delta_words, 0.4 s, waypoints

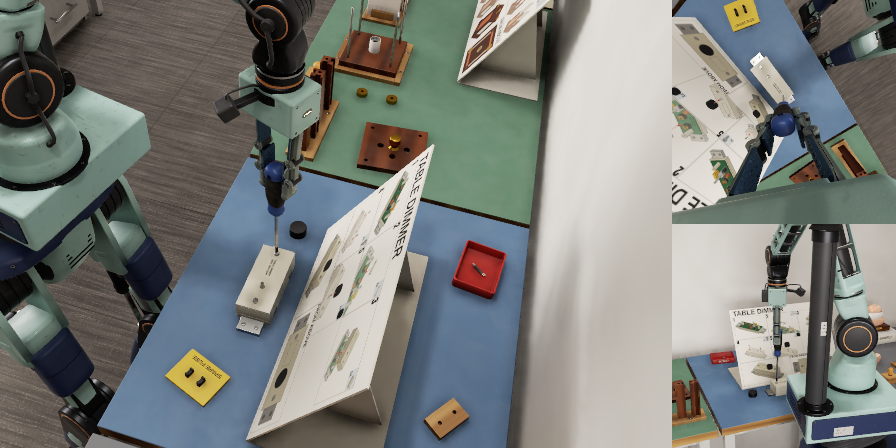R -37 679 672, -1 100 0, -79 0 62, 31. Base. Camera 1750, 6 76 65, 100 -7 0

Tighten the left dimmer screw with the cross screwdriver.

R left 2 up 1 ccw 48 close 31 B500500500
